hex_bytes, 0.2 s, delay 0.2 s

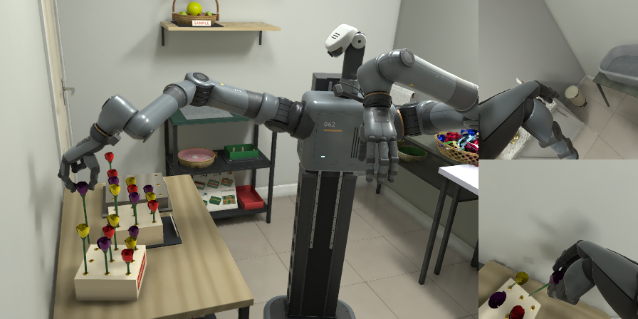R -393 521 1027, -1 100 0, -99 -1 -16, 28, tips 18 23 124, 25 67 125, 6 68 124, -14 43 56. L 316 397 932, 0 100 0, 1 0 100, 96, tips 17 13 122, 29 -106 123, 6 -107 125, -18 -107 121. Base. Camera 828, 1 39 92, 100 -4 0

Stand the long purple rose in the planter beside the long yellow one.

7FE7F881C800800800DCA800800800800800800800800800800800800800800800800800800000800800800800800800800800800800800800800800800
